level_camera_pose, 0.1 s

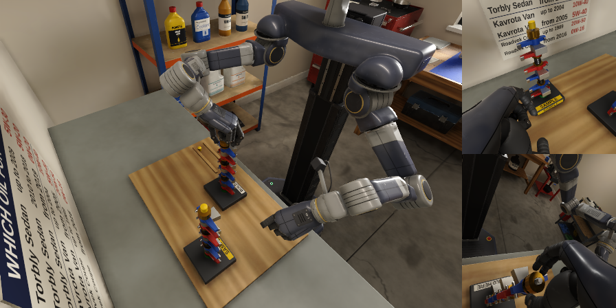R -12 519 563, 0 100 0, 99 0 -10, 37, tips 15 21 125, 24 73 125, 7 73 125, -10 40 66, -22 39 59. L 133 621 355, -21 88 42, 89 0 45, 23, tips 16 -20 106, 17 -73 107, 6 -44 74, -10 -41 66, -21 -39 60. Base. Camera 808, 1 72 70, 100 -1 0
R497630391500600500599500490037t500500500i500500500m500500500r500500500l500500500 L533655339479588542589500545023t500500500i500500500m500500500r500500500l500500500 B500500500

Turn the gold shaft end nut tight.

R497630391500600501599500489035t500503500i500498500m500498500 L533655339478588542589500545023t500500501
